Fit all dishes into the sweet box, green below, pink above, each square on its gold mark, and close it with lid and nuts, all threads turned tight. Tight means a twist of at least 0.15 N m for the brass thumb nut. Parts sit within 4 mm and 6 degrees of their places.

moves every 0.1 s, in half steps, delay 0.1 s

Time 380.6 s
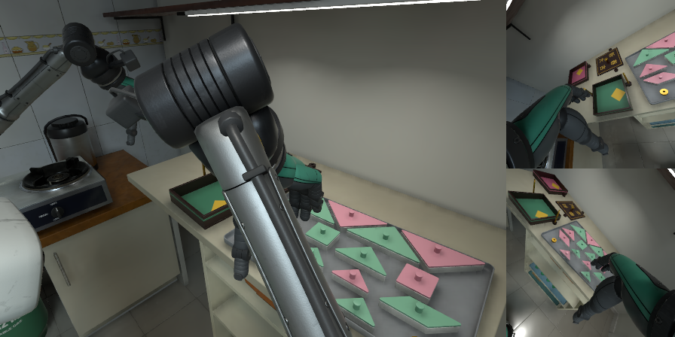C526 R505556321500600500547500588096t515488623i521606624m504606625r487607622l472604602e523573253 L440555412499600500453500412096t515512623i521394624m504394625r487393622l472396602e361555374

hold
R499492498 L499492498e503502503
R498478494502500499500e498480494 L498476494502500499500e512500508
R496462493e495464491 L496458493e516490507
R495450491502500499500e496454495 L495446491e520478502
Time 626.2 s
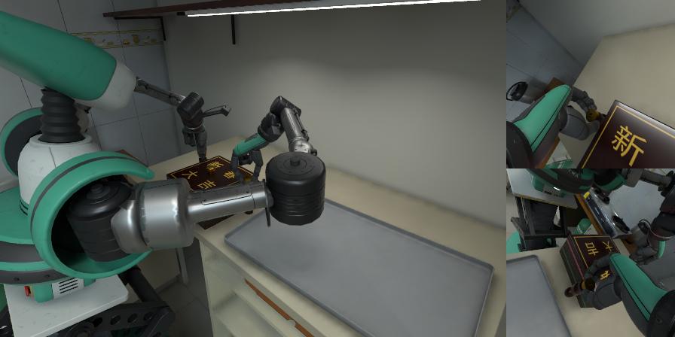C526 R494600437500600499403500525018t515530624i525562625m505564625r490540562l479540556e518560352 L453601482500600500512500401019t516470624i524436625m506436625r490460562l479460556e379537489

R497498499502594499500r500500497l500500498e507486415 L498498501500594500500t501477492i498511497m500512495r500500497l500500498
R497498499502606499500 L498498501500606500500t501474490i498512496m499513494r500500497l500500498
R497498499500608500500r500501497l500501498 L498498501502608499500l500499498e391542503
R497498499500606500500 L498498501501606497500r500499498l500499498
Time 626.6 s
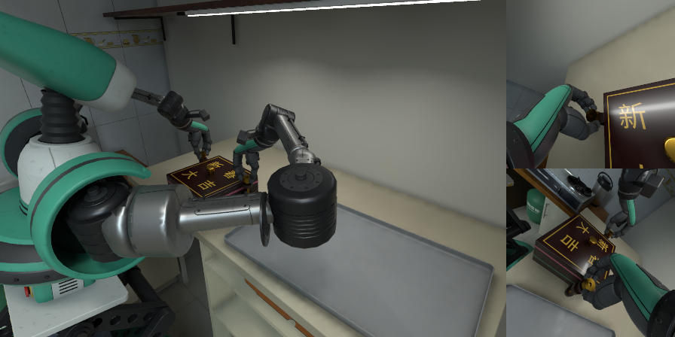C526 R494600437500600500436500577018t515530624i525562625m505564625r490540559l479540554e519558339 L453601482499600500452499412019t516470624i524436625m506436625r490460559l479460554e365541491

R497498499500602500500 L498498501501602497500l500499498
R496498500502598499500i497488496r500501499l500501498 L499498503501598497500
R496498500502596499500e495466503 L499498503499596498500r499499499l500499499e460526491
R496498500500594500500 L499498503499594498500
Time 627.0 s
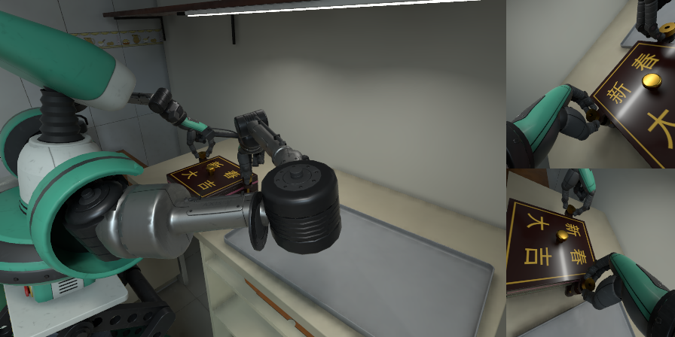C526 R494600437500600500503500600018t515530624i524562625m505564625r490541557l478541551e517553331 L453601483499600500406499466018t516470624i524437625m506436625r490459557l478459552e348550490

R497498499500594500500r500501499 L500496504499594498500
R497498499499596498500e492462567 L502496503499594498500t500475490r500498499
R497498499499602498500 L502498503501600497500
R498498501499606498500 L501498502501606497500
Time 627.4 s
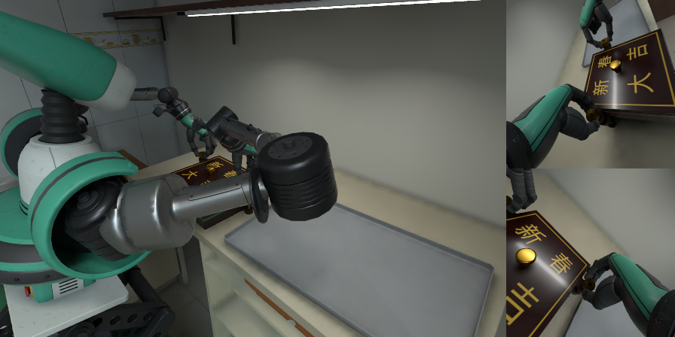C526 R494600437499600500566500576018t515530624i524563625m505564625r490542556l478542551e517546339 L453601483499600500406499533018t516470624i524436625m506436625r490458556l478458551e347553491

R498498501497608499500e471464609 L501498502500608500500
R498498501497604499500 L503498501498604501500
R497498499499586498500e468480581 L503496501498586501500
R497498499499562498500t502517495i498491497m501491497r500501500e469474555 L502496499499562498500t499482494i498509497m500510496
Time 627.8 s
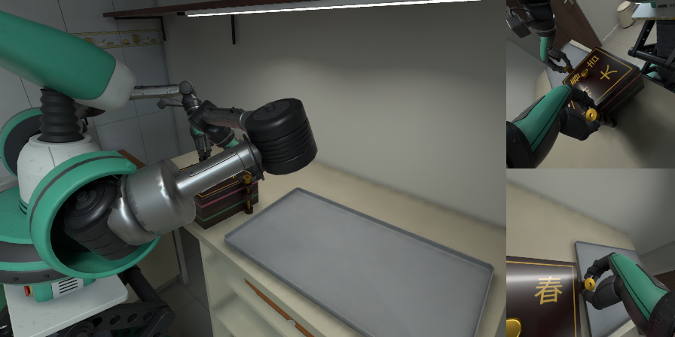C526 R494600438499600501599501511018t515530624i524563625m505564625r490542556l478542551e512540359 L453601483500600500454500589018t516469624i524436625m506436625r490457556l478458551e361554494

R497498499497532499500t500505499i499497499m500497499r500501500 L502496499500532500500t499495499i500503499m500503499
R497498499497508499500t500499500i500501500m500501500r500499500 L500496500500508500500t500501500i500499500m500499500
R497498499500496500500t500499500i500501500r500499500 L500498500500496500500t500501500i500499500m500499500
R497498499500490500500t500498500i500501500m500501500 L500498500500490500500t500501500i500498500m500498500
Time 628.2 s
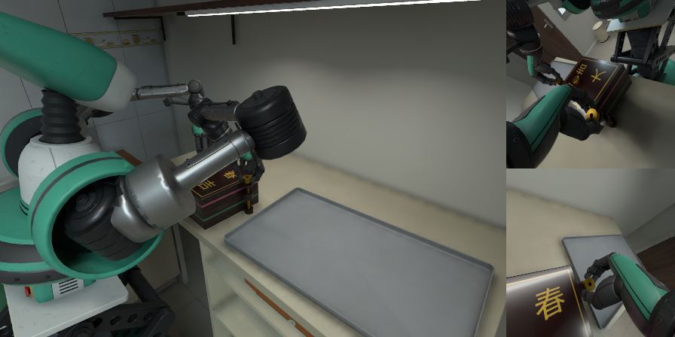C526 R494600438500600500600500492022t515529624i524565625m505566625r490542556l478542551e509536366 L453601483500600500472500596022t516471624i524434625m506434626r490457556l478458551e369555495

R499498498500478500500t500498500i500502500m500502500 L500498500500476500500t500502500i500498500m500498500
R499500498500458500500t500496500i500503500m500503500 L500498500500458500500t500504500i500496500m500496500
R499500498501428502500t500497500m500503499e522504434 L499498498500430500500i500497500m500498500
R499498498501406502500i500502500r500500502l500499501 L497498499500406500500t500502500
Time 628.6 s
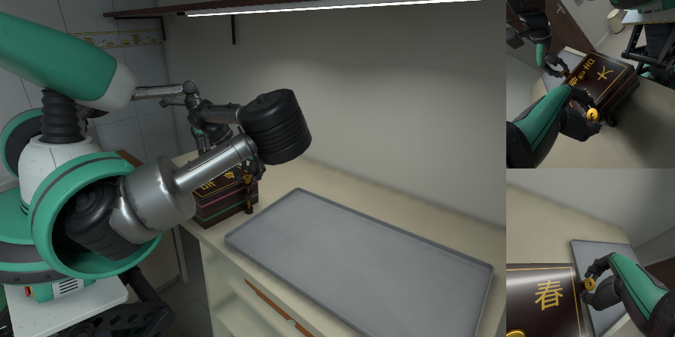C526 R494600438500600500599500515027t515526624i524568626m505569625r490542556l478542551e510537362 L454601483500600500450500587029t516474624i524431625m506431626r490457556l478458551e364556495

R498498497500394500500t500499500r500500504l500499503 L497498499500394500500t499501500i500501500r500502503l501502503
R498500497502392499500m501500501r500499503l501498506e524538401 L499500498499392498500i499501500r500503504l500501503e432492482
R501500497503398501500r500499506 L501498497499398498500i499500500r500500505l500502505
R502498499503402501500i499501500l500500502 L499498498499404498500r500501503l500501503
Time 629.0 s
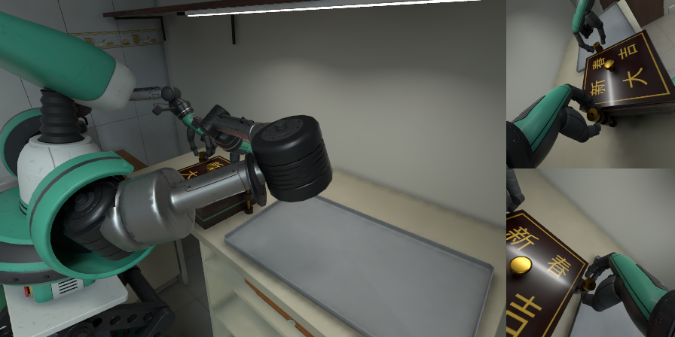C526 R493600437500600499563500578030t515524624i524569626m506570625r491541560l478540555e515542344 L453601483499600500404499529030t516476624i524431625m506430626r490459559l478459554e349555492

R502500499501404502500r499500504l500500502e505532441 L499500498500406500500r500500502
R502500499501406502500 L499500498500406500500r500500502l500500502
R502500499502408503500r500500502l501499503 L501498497500406500500r500500502
R504500500502406503500l500500502 L500500500500406500500r500500502e551466508
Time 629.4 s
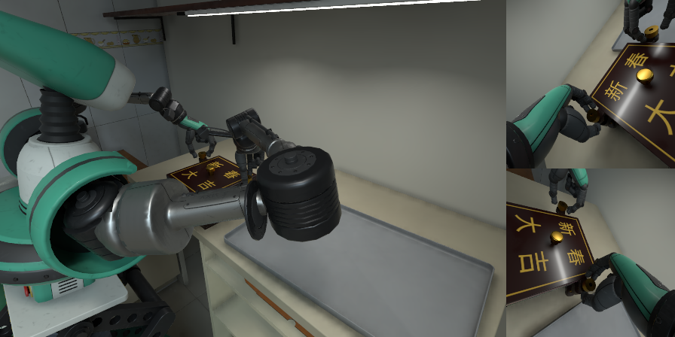C526 R493600437501600499490501600030t515524624i523570626m506570626r490541565l479539558e517550331 L453601483500600499411499455030t515476624i523430625m506430626r490459563l478460558e348551491

R504498500501404502500e511544526 L502500499501404502500r500500502l501500501
R503500501501400502500 L502500499501398502500r500500502l501500501
R503502501499394503500 L502500499501392502500e606456504
R503500501499392503500 L500500500501390502500l500501501
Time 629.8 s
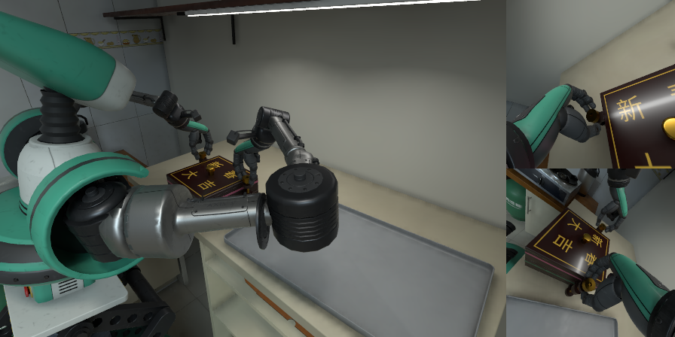C526 R494600437501600500434501575031t515524624i523570626m506570626r490541566l478539559e518557336 L453601482501600499454500411030t515476624i523430625m506430626r490459565l479460559e359545492

R500498500501398502500t500503501i500496500m500495500 L500500500502398503500t500496500i500503500m500505500e607468489
R500498500501416502500i500495500m500494500 L501500497500418504500t500495500i500504500m500506500
R500498500498442501500t500504500i500494500m500494499 L499498498500442504500i500504500m500506500e559484487
R497500499498470501500t500506500i500494500m500499499 L499498498499470503500t500501500i500504500
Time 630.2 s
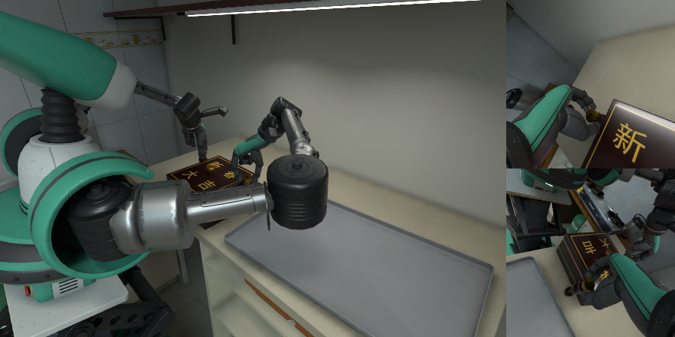C526 R495600437500600501402499518025t515527625i523567626m506566626r490541566l478539559e518560352 L454601482501600500519500402024t515473624i523433625m506434626r490459566l478461560e379539490

R499500498i500500499 L499498498i500504500m500501499
Rt500506499i500496499m500496499 Li500505500
Rt501515495i499492497m500491497r500500497l501500498 Lt500493499i500503499m500505498
Rt502519493i499489497m500489496 Lt501483495i499507497m500510496r500500498l501499498
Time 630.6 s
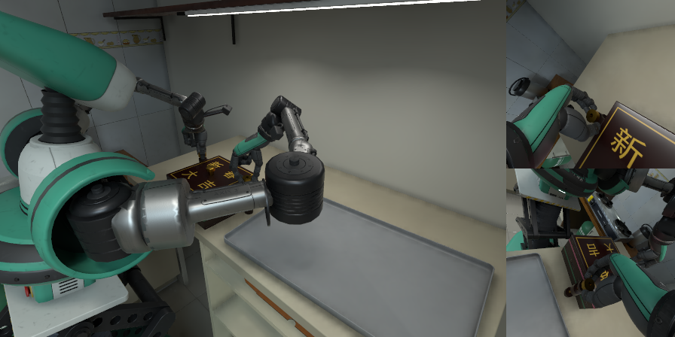C526 R494600437499600500401499510021t515529625i524565626m506565625r490541566l478539559e518561356 L453601482500600500527500404023t515474624i524436626m506435626r490459566l478461560e383538489

Rr500500497l501501497 L501500497500500500500t502474491i498512495m499514494r500500497
R501500497t502519494i498489497m500489496r500500497 Lt502474491i498513496m499515494l501499497
Rl500500498 L499498498r500500497
R501498497499500498500t503521493i498489497r500500497l500500498 Lt502476491r500500497l500500498
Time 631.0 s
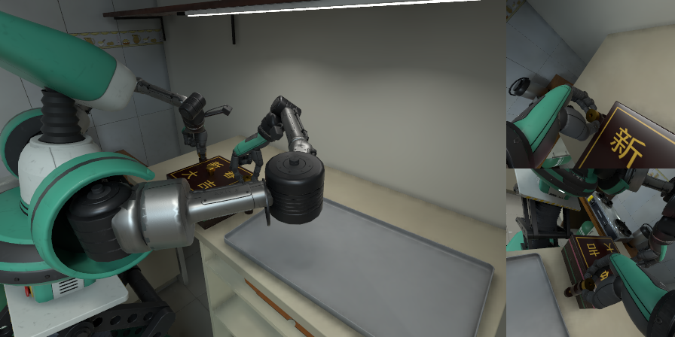C526 R494600437499600500401499511019t515530624i524564625m506564625r490541562l479540556e518561356 L454601482500600500527500404019t516470624i524437625m506436625r490459563l479460557e383538489

Rt503524491i498487496m499487495r500500497l500500498 Ll500500498
Rt503526490i498486495m499486494l500501498 Lr500500497l500500498
Rr500501497l500501498
R501500497500516500500t504526490l500501498e502492480 L499498498500516500500r500499497l500499498
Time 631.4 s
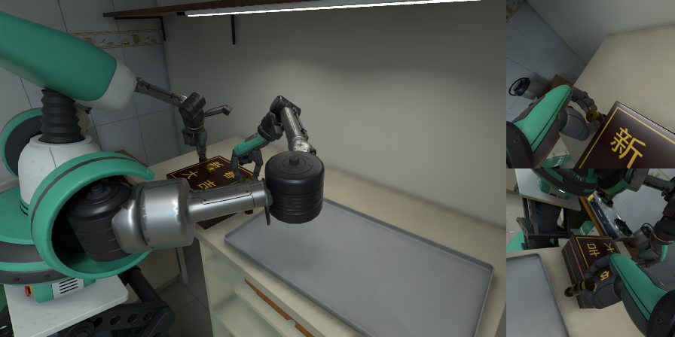C526 R494600437500600500401500510018t515530624i524563625m506564625r490541559l479541553e518561356 L453601482500600500527500404019t516470624i524437625m506437625r490459559l479460554e383538489

R500500496500538500500l500501498 L499498498500538500500
R498500497500566500500r499501499 L497498499500566500500e441502506
R498500497500590500500 L498498501500590500500t501476491r499499498l500499498
R498500497499606498500 L497498499502604499500
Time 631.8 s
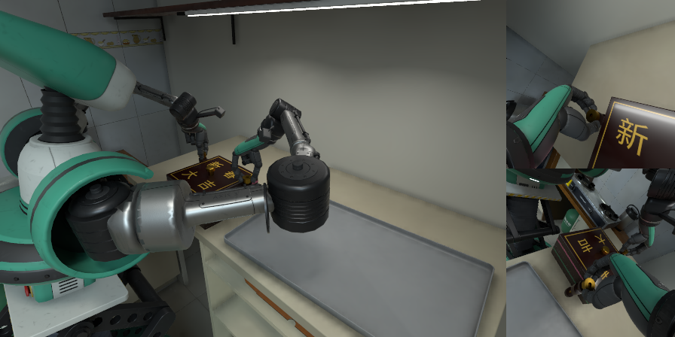C526 R494600437500600500414500551018t514530624i524563625m506564625r490542556l478542551e519559345 L453601483499600499483499401019t516471624i524437625m506437625r490458557l478459552e371539490

R496500498499610498500e497476419 L498498501501608497500e391542503
R496498498500604500500 L498498501501604497500
R496498498503598501500 L498498501502600499500
R496500498502596499500e492468474 L498498501500596500500
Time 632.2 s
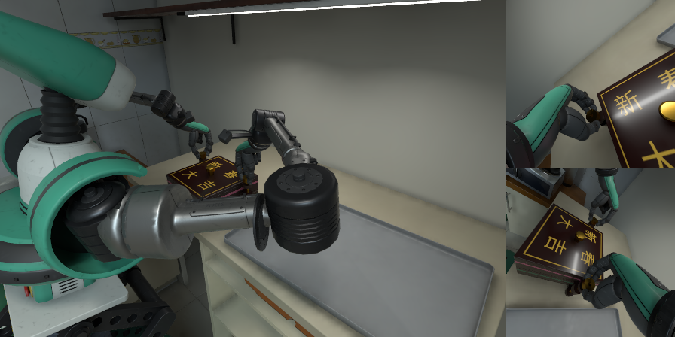C526 R494600437500600499464501593018t515531624i525563625m506564625r490542556l478542551e518556334 L453601483500600500426500433019t516471624i524437625m506437625r490458556l478458551e355546491

R496498498500596500500 L499498503499594498500
R495498499500594500500 L499498503499594498500
R495500499500594500500 L499496503501594497500
R497500499499596498500e494462561 L499496503499594498500t499475491r500499500
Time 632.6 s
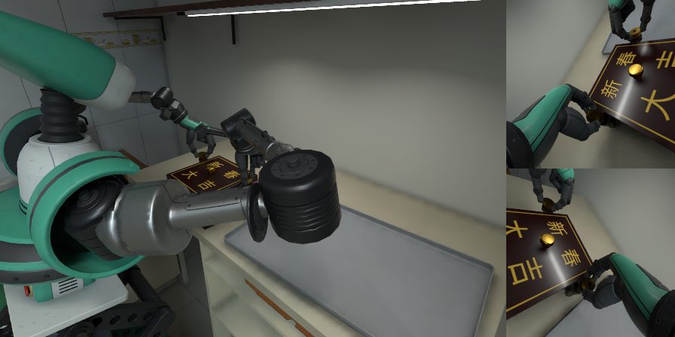C526 R494600437499600500531500595018t515531624i525563625m506564625r490542556l478542551e517550332 L453601483499600500400499495019t517471624i524437625m506437625r490458556l478458551e346553490

R497498499497600499500 L499498503499598498500
R497498499497606499500e483458595 L500498504500604500500
R497498499499608498500 L502498503500608500500
R497498499499608498500e469474606 L501498502499608498500
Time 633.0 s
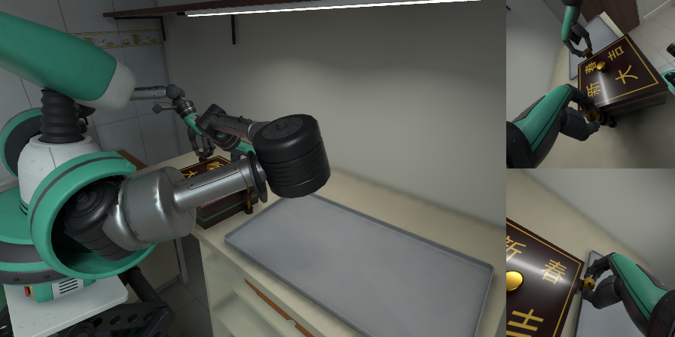C526 R494600437499600501591501542018t516531624i525564625m506564625r490542556l478542551e514541352 L453601483499600501428499570019t516470624i524437625m506437626r490457556l478458551e356555493

R497498499499592498500 L501498502497592499500
R497498499497570499500t502522492i497487496m500488495r500501499e471480563 L501498502498568501500t499479493i498510497m500512495
R497498499497540499500t501509498i499495499m500495499 L501496502500538500500t499491498i499504499m500505498
Rt500499500i500501500m500501500r500499500 Lt500501500i500500499m499500500
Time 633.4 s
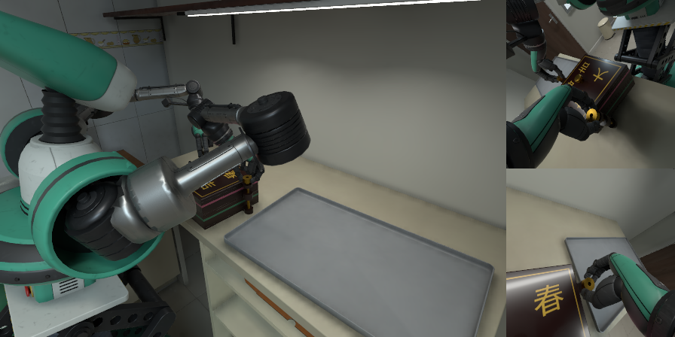C526 R494600437500600500600500493018t517530624i525564625m506564625r490542556l478542551e510538364 L453601483500600500470500595019t516470624i524437626m506437626r490457556l478458551e367556495

R497498499500498500500i500501500r500499500 L500498500501500502500t500501500i500499500m500499500
R497500499501492502500t500499500i500501500m500501500 L500498500501494502500t500502500i500499500m500499500
R499500498500480500500t500498500i500501500m500502500 L500498500500480500500t500502500i500499500m500498500
R499500498500464500500t500495500i500504500m500504500r500500501l500500501 L500498500500464500500t500504500i500496500m500496500
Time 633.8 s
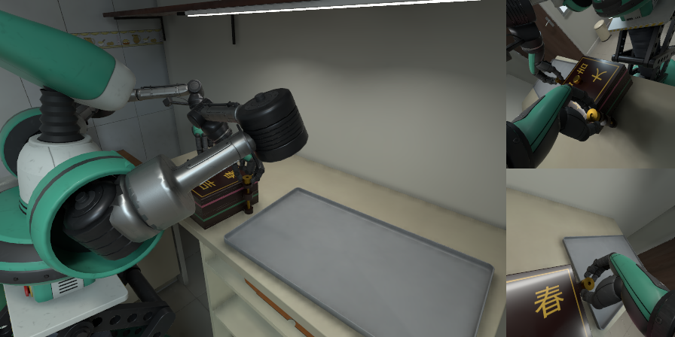C526 R494600437500600500600500494023t517529624i525567626m506566626r490542556l478542551e509537366 L454601483500600500469500595024t517473624i524434626m506434626r490457556l478458551e368556495

R497498499500438500500t499495500i499504499m500505499r500498503l500499501e517500446 L498500501500438500500t499504500i500495500m500496499r500501502l500501501
R497498499501412502500t499497500i499502500m500503500r500499506l501498505 L498500501500412500500t499502500r500502506l501502505
R499498498501396502500t499499500m500501500l500499503 L497498499500396500500i500499500r500501505l500502504e414494483
R501498497503392501500m500499500r500500503l501498503 L498496497499392498500t499500500l501502504
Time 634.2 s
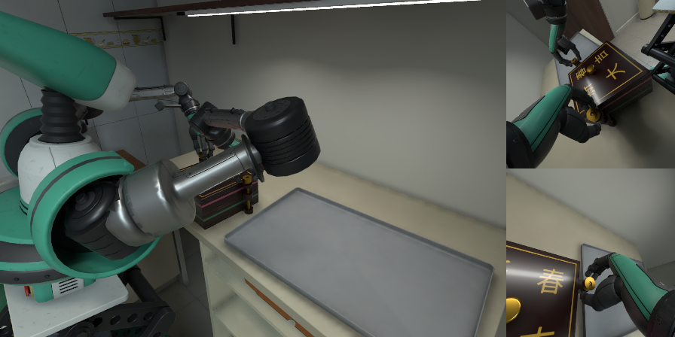C526 R493600437499600499590501543032t516524624i524570625m506571625r490540560l478540554e513538355 L453601484499600500426499568032t516476624i524429626m506430625r490459560l478460554e358557494

R500498496503394501500t499500500r500500502l501498503e518538399 L500498496499396498500r500502503l501502503
R501500497503398501500r500500502 L499500498499400498500r500502504l501501503
R500500500503402501500r500500502l500500502 L500498500499402498500
R502500499501404502500r500500502 L499500498500404500500r500500502
